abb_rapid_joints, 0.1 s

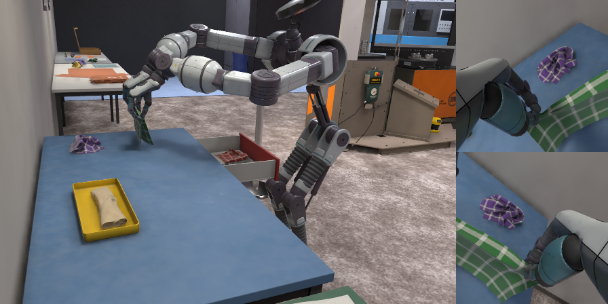R joints 126 32 -110 86 62 -60 65, 906 -121 1010, 3 -10 -99, 100 0 3, 0, tips 20 47 154, 29 64 155, 6 61 154. L joints 104 31 -76 84 49 -74 54, 911 91 1008, 2 1 -100, -100 -1 -2, 0, tips 21 -52 152, 32 -66 154, 5 -65 153. Torso joints 455. Base. Camera 1183 1773 1433, -36 -87 -33, -93 37 4
T_ROB_R: MoveAbsJ [126.5,31.9,-109.9,86.1,62.1,-60.2,64.6], vmax, fine, tool0;
T_ROB_R: g_MoveTo 0.0;
T_ROB_R: Set_thumb [20.4,46.6,154.1];
T_ROB_R: Set_index [28.8,63.8,155.2];
T_ROB_R: Set_middle [6.0,60.8,153.8];
T_ROB_L: MoveAbsJ [104.3,31.4,-76.0,84.4,49.0,-73.5,54.1], vmax, fine, tool0;
T_ROB_L: g_MoveTo 0.0;
T_ROB_L: Set_thumb [21.5,-51.5,151.6];
T_ROB_L: Set_index [31.8,-66.1,153.6];
T_ROB_L: Set_middle [5.0,-65.4,152.9];
Set_torso [455.0];
Set_base [0.0,0.0,0.0];

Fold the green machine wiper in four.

T_ROB_R: MoveAbsJ [126.9,31.6,-109.7,85.2,59.7,-59.1,65.4], vmax, fine, tool0;
T_ROB_R: Set_thumb [25.1,82.1,139.0];
T_ROB_R: Set_index [28.6,39.1,144.5];
T_ROB_R: Set_middle [6.8,52.6,149.3];
T_ROB_L: MoveAbsJ [105.7,31.2,-77.2,83.9,47.1,-71.3,55.0], vmax, fine, tool0;
T_ROB_L: Set_thumb [24.7,-76.4,140.3];
T_ROB_L: Set_index [29.2,-48.9,145.8];
T_ROB_L: Set_middle [6.3,-58.2,149.4];
Set_torso [452.2];
Set_base [-0.1,0.0,0.0];
